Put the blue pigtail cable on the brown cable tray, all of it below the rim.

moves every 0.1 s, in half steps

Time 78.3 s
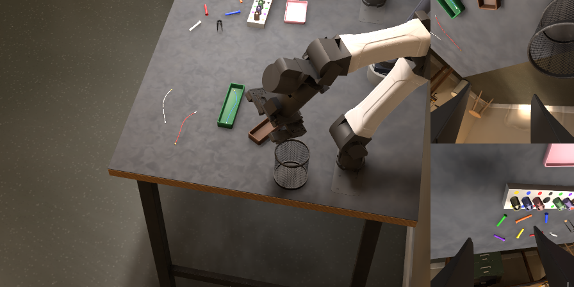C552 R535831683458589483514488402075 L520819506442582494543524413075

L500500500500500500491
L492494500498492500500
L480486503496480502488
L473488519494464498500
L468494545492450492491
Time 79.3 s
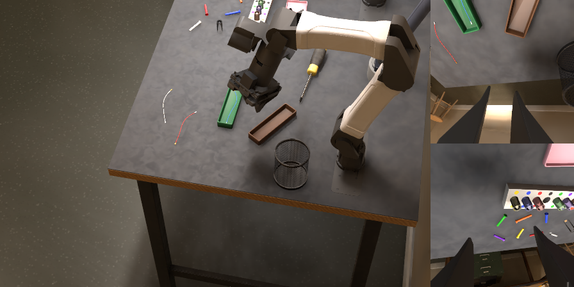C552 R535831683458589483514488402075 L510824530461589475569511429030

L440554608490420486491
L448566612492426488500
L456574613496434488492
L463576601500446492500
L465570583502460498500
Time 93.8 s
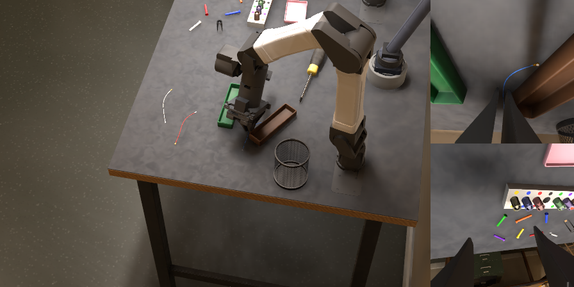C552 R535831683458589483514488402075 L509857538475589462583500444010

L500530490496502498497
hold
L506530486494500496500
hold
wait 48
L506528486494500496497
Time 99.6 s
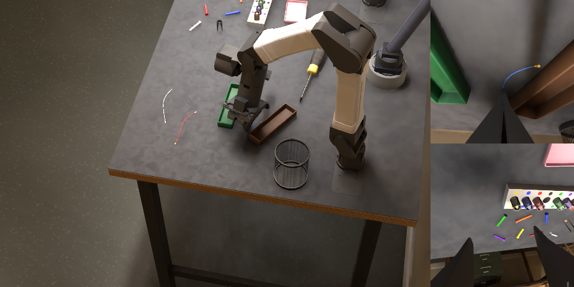C552 R535831683458589483514488402075 L508858538473589463583501444000

L496470496496506502500
L496448496496512504500
L498430498496516504500
L500408502500520504500
L506398504504522502500
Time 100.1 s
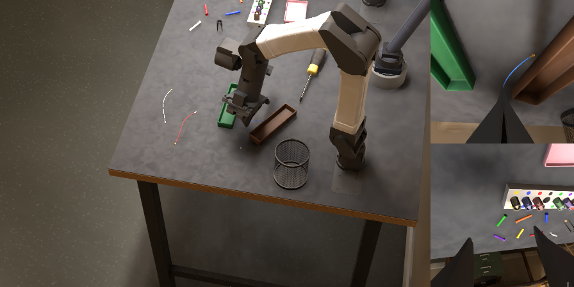C552 R535831683458589483514488402075 L507850539470589465580503440000

L514396502504522500500
L524398499502522498500
L536406499504518498500
L550420502504516498500
L570454498500514498500
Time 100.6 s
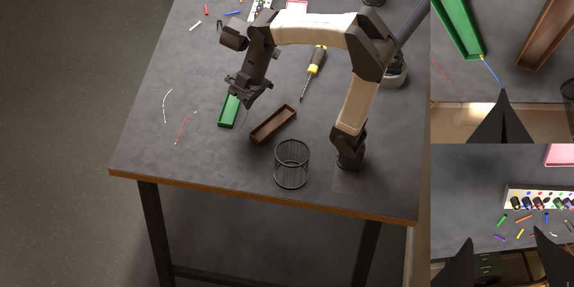C552 R535831683458589483514488402075 L509835539464588470574507433000

L584490495494512498500
L576514501496510500500
L564532500496506502500
L544530497498504502500
L526518497
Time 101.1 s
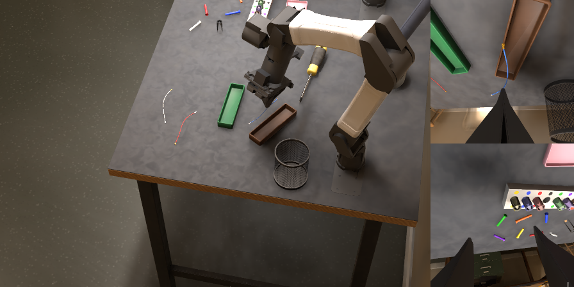C552 R535831683458589483514488402075 L521837541463588472568506427000

L512508498
hold
hold
hold
hold
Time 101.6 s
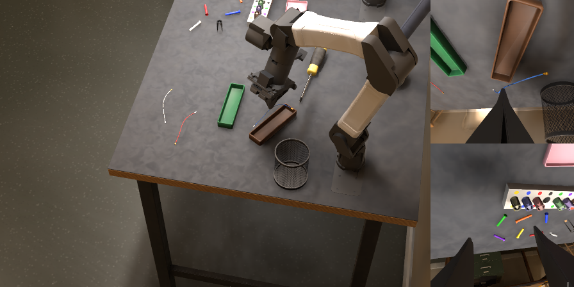C552 R535831683458589483514488402075 L522838541462588472569506427000

L496500500500500506500
hold
hold
hold
hold
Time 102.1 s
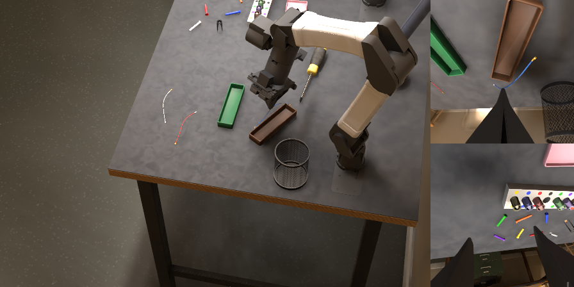C552 R535831683458589483514488402075 L522838541462588472569506427000

hold
hold
hold
hold
hold
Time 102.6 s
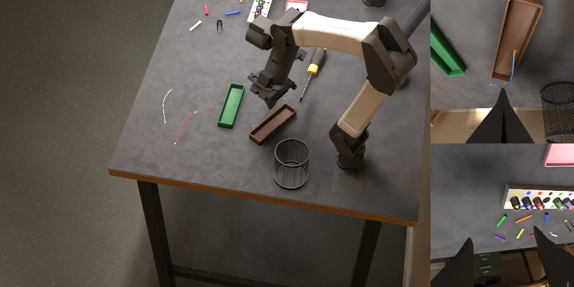C552 R535831683458589483514488402075 L522838541462588472569506427000

hold
hold
hold
hold
hold
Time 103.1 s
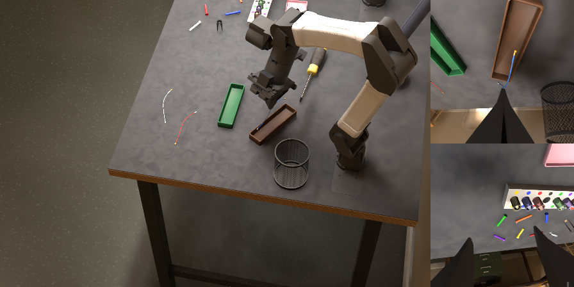C552 R535831683458589483514488402075 L522838541462588472568506427000

hold
hold
hold
hold
hold
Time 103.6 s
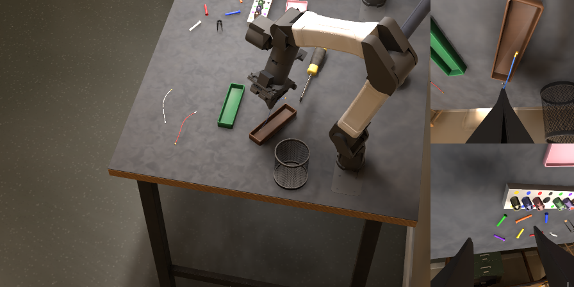C552 R535831683458589483514488402075 L522838541462588472568506427000

hold
hold
hold
hold
hold
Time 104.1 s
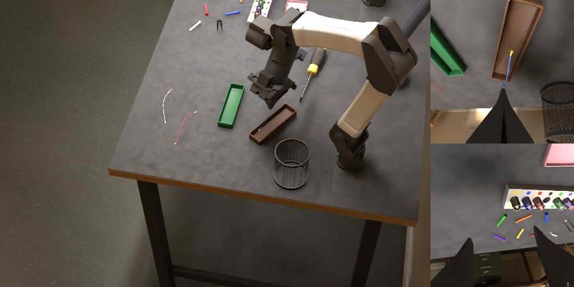C552 R535831683458589483514488402075 L522838541462588472568506427000

hold
hold
hold
hold
L496508506502504504500
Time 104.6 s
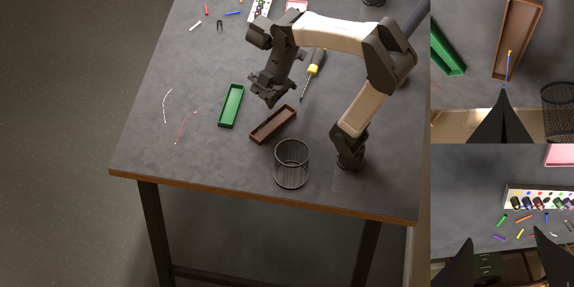C552 R535831683458589483514488402075 L522838541462588472568506427000

L494516510504508504500
L493532516504510500500
L495544520504512498500
L495550524504512498500
L497554526502512498500
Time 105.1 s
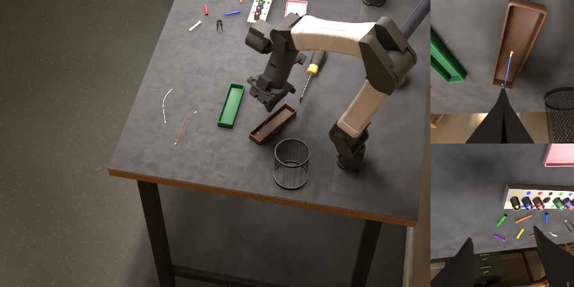C552 R535831683458589483514488402075 L521842542461588473567506426000

L499552522502508500500
L499548518500502504500
L499544516
L504544514500502504500
L508538512504508502500
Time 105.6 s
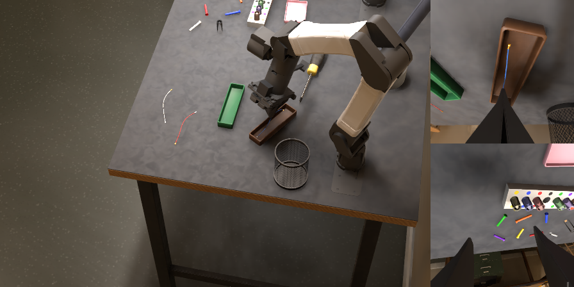C552 R535831683458589483514488402075 L523850544461588474564505424000

L514532510506514502500
L512528504506514500500
L512524500506514500500
L508516502506512500500
L504514502
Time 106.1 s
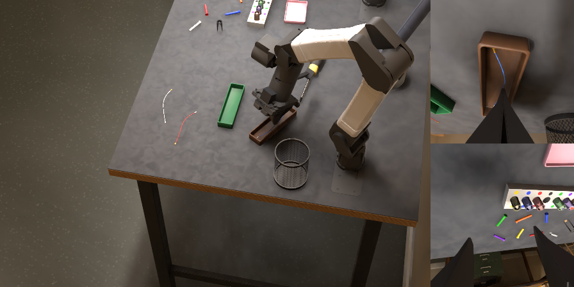C552 R535831683458589483514488402075 L525854542461589475561504421000

L502510504
hold
hold
hold
hold
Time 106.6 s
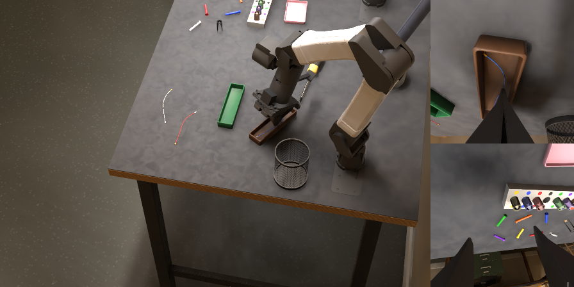C552 R535831683458589483514488402075 L525855542461589475560504420000

hold
hold
hold
hold
hold
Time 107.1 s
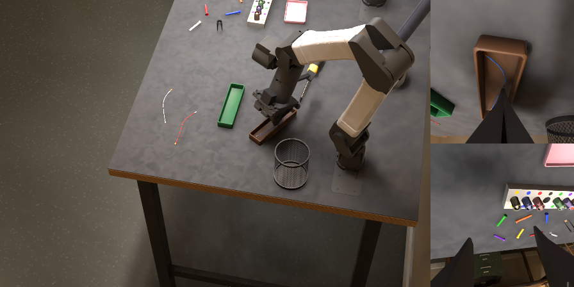C552 R535831683458589483514488402075 L525855542461589476560504420000

hold
hold
hold
L504502502504504500509
L506502500502504498500
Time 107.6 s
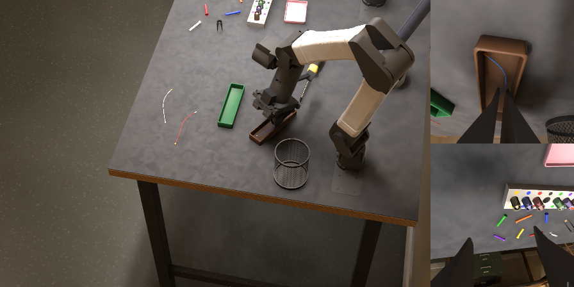C552 R535831683458589483514488402075 L525855542461589476560504420008

L506490502502502498500
L504474506
L504456504500498500500
L504438500498496500500
L506418502500494502500
